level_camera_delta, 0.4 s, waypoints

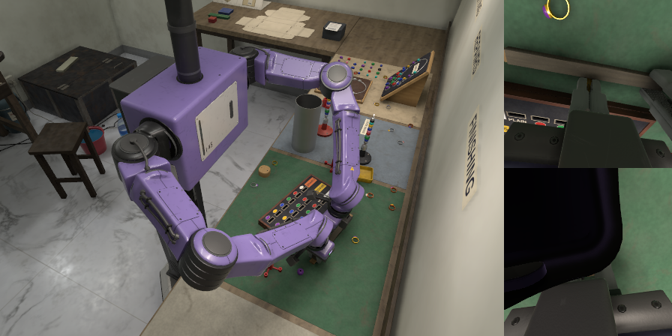R 191 914 538, 17 97 19, 75 0 -66, 19. L 235 903 619, -9 99 7, -65 0 -76, 5. Base. Camera 930, -1 70 71, 100 1 0

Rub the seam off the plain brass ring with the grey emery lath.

R499500501500499500481 L524501523500500500495
